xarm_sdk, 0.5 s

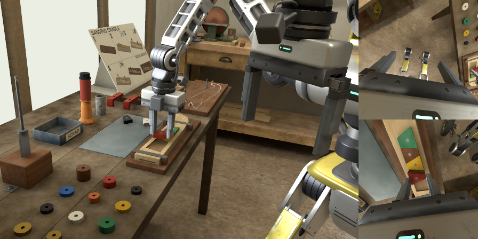R 299 -405 67, 0 0 -100, -51 86 0, 40. L 401 43 277, 0 0 -100, 0 -100 0, 110. Camera 752 280 439, -55 -74 -37, -82 57 7
right.set_servo_cartesian([299.3, -405.0, 67.0, 179.9, 0.0, -149.0])
right.set_gripper_position(306)
left.set_servo_cartesian([401.2, 42.8, 277.4, 180.0, 0.0, 0.0])
left.set_gripper_position(850)

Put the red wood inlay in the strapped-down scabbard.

right.set_servo_cartesian([299.1, -404.2, 55.8, 179.9, 0.0, -148.5])
right.set_gripper_position(229)
left.set_servo_cartesian([401.2, 42.8, 277.3, 180.0, 0.0, 0.1])
